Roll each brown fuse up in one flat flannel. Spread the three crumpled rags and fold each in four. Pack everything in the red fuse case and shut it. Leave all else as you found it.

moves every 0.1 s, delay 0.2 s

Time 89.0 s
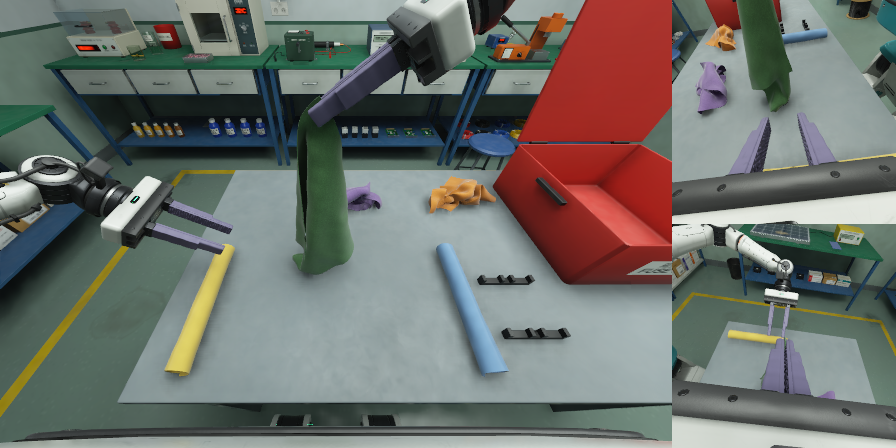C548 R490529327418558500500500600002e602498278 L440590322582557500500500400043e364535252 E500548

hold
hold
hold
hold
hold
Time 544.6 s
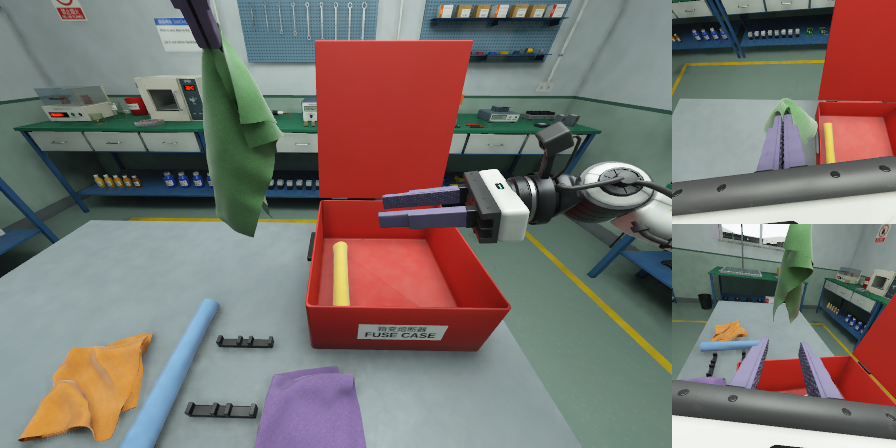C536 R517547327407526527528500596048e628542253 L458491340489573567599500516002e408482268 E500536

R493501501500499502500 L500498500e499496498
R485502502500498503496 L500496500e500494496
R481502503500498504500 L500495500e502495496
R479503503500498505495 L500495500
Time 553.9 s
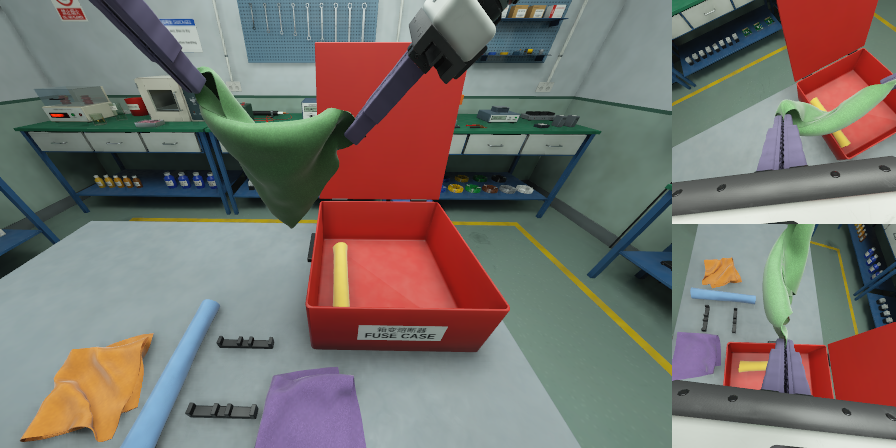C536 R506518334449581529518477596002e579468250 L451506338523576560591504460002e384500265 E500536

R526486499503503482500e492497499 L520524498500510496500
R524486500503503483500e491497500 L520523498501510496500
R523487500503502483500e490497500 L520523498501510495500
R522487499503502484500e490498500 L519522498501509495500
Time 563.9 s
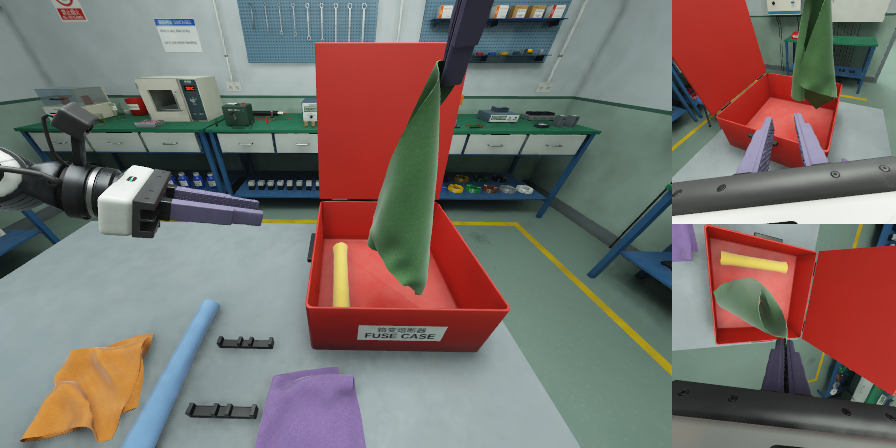C536 R534502333513590542504457590002e572467251 L465548328584539536543492410032e363537245 E500536

hold
hold
hold
hold
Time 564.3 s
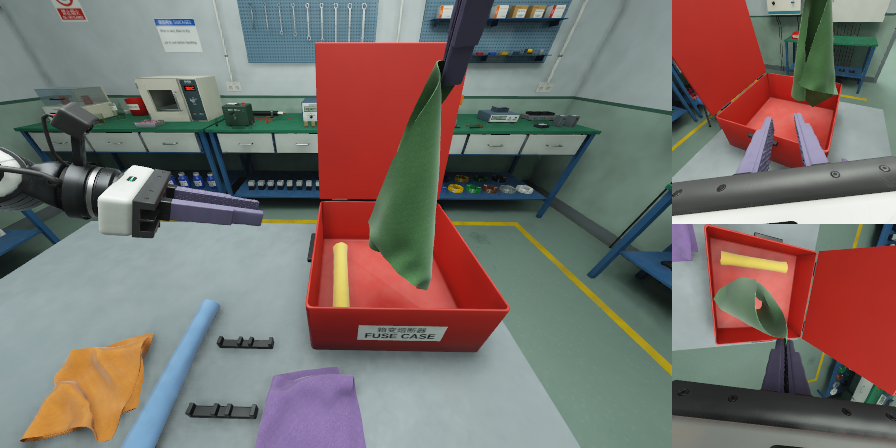C536 R534502333513590542504457590002e572467251 L465548328584539536543492410032e363537245 E500536

hold
hold
hold
hold
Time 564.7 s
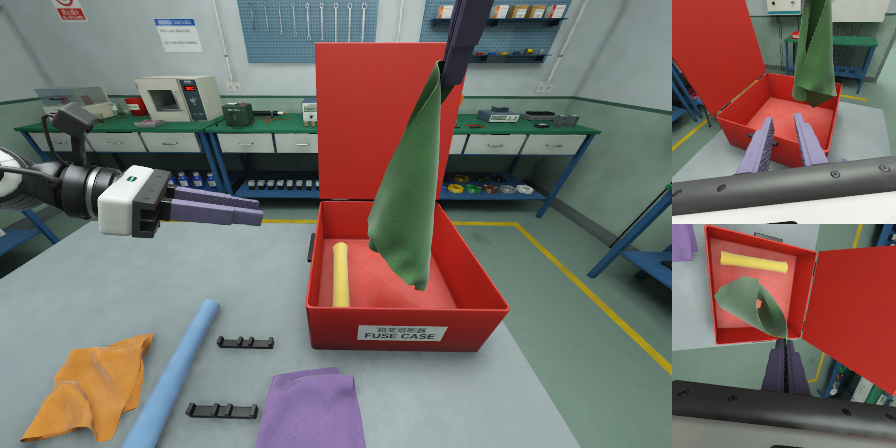C536 R534502333513590542504457590002e572467251 L465548328584539536543492410032e363537245 E500536

hold
hold
hold
hold
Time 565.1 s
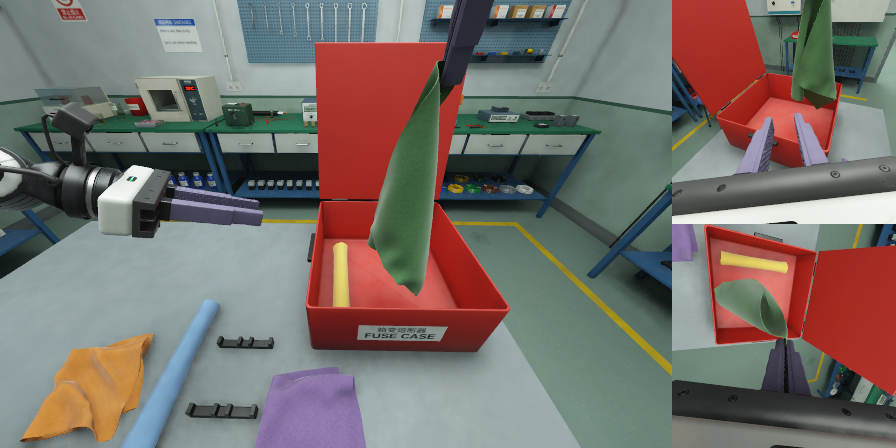C536 R534502333513590542504457590002e572467251 L465548328584539536543492410032e363537245 E500536

hold
hold
hold
hold
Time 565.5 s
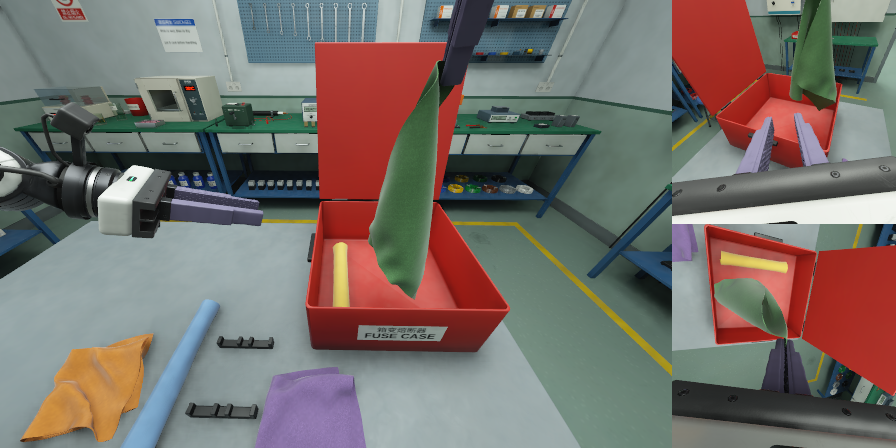C536 R534502333513590542504457590002e572467251 L465548328584539536543492410032e363537245 E500536

hold
hold
hold
hold
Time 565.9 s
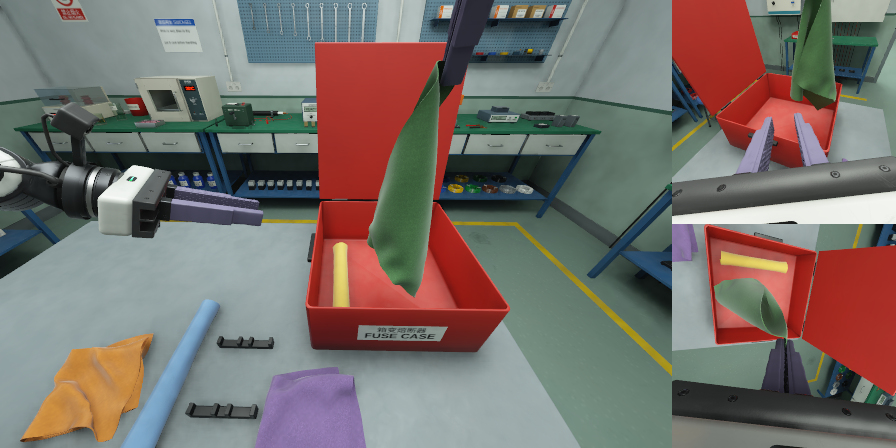C536 R534502333513590542504457590002e572467251 L465548328584539536543492410032e363537245 E500536

hold
hold
hold
hold
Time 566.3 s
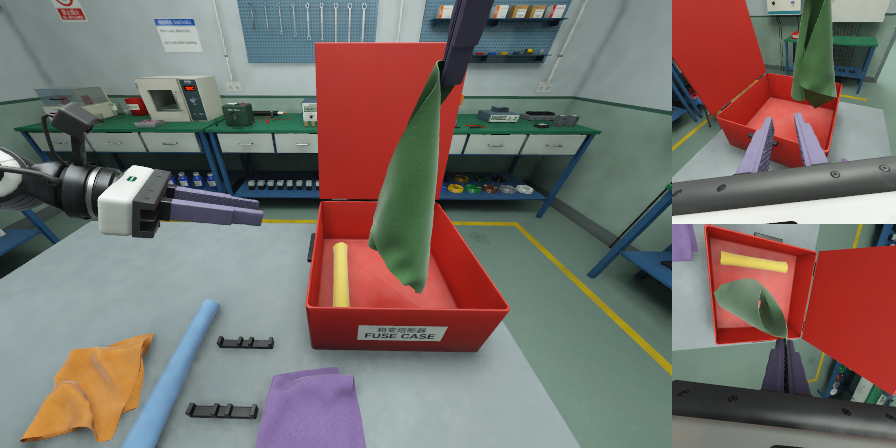C536 R534502333513590542504457590002e572467251 L465548328584539536543492410032e363537245 E500536

hold
hold
hold
R500500500499496500500e505505508 L502501499500501500500
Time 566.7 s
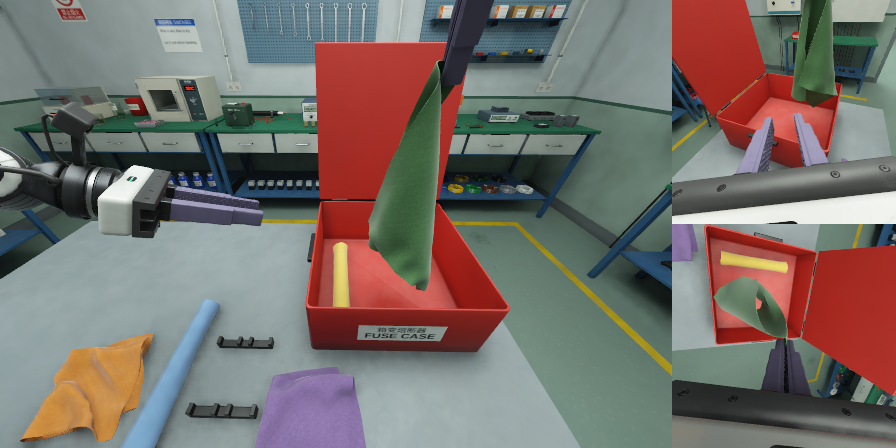C536 R534502333513590542504457590002e572467251 L465548328584539536543492410032e363537245 E500536

R499500501498492499500e509508513 L505501498501502499500
R500500502497490499500 L506501498
R499500501497490499500 L506501498500502499500
R498500500497489499500 L507501497501502499500
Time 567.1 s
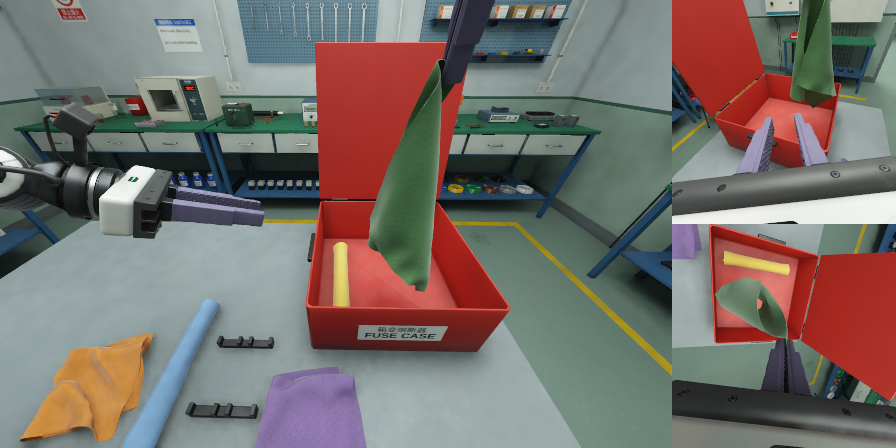C536 R534502333510591541497459591002e574469254 L467549327585538535541492409032e363538246 E500536

R498500501497487499500 L507500497501502499500
R499500501497486499500 L507501497501502500500
R499500501497486500500 L507501497501502500500
R499500501497485500500 L508502497501503499500
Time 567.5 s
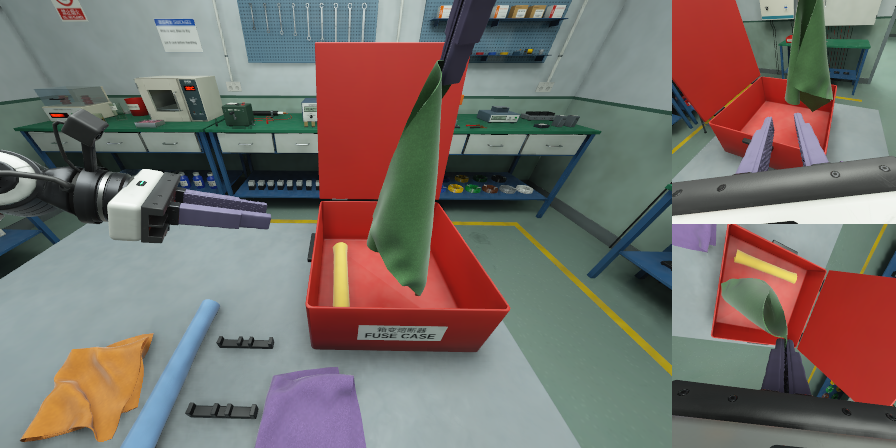C536 R533502334505592538479463591002e576471257 L470549326587537533538493408032e364538248 E500536

R499500501497485499500 L509501497501503499500
R498500501498484499500 L509501497501503499500
R497500501498484500500 L508501496501503499500
R498500501499483500500 L509501496501502498500
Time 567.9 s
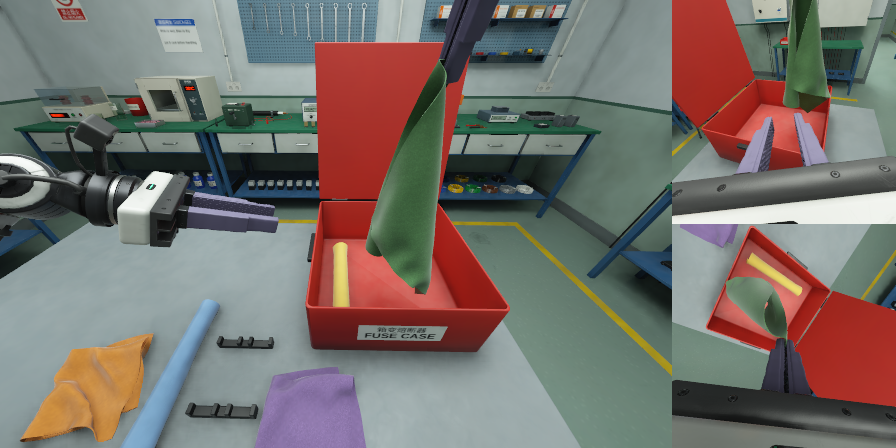C536 R533502334497594534459468585002e578473260 L473549324588536530534494406032e365539250 E500536

R499500502499483500500e503503502 L509501496501502498500
R499500502499483501500 L509502496501503499500
R498500501500483501500 L509501497501503499500
R498500501500482501500 L509501497501503499500
